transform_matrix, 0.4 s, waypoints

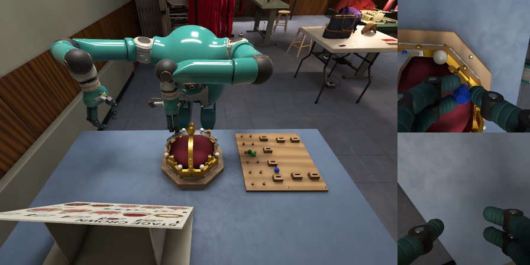R 495 -270 972, -1 0 -100, 94 -34 -1, 40, tips 0 -29 145, 12 28 146, -12 28 146. L 470 -6 939, -1 0 -100, -99 -10 1, 9, tips 0 14 145, 12 -11 146, -12 -13 146. Base. Camera 988 157 1421, -71 -10 -70, -12 99 -2
right matrix: 0.343 0.939 -0.008 0.495 0.939 -0.343 -0.003 -0.270 -0.006 -0.007 -1.000 0.972; gripper: 0.040; thumb: 0.000 -0.029 0.145; index: 0.012 0.028 0.146; middle: -0.012 0.028 0.146
left matrix: 0.104 -0.994 -0.011 0.470 -0.995 -0.104 0.002 -0.006 -0.003 0.010 -1.000 0.939; gripper: 0.009; thumb: 0.000 0.014 0.145; index: 0.012 -0.011 0.146; middle: -0.012 -0.013 0.146
base: 0.000 0.000 0.000

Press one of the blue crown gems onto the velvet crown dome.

right matrix: 0.343 0.939 -0.008 0.494 0.939 -0.343 -0.003 -0.270 -0.005 -0.006 -1.000 0.972
left matrix: 0.105 -0.994 -0.010 0.470 -0.995 -0.105 0.002 -0.007 -0.003 0.010 -1.000 0.937; gripper: 0.000; thumb: 0.000 0.005 0.141; index: 0.012 -0.005 0.144; middle: -0.012 -0.005 0.143
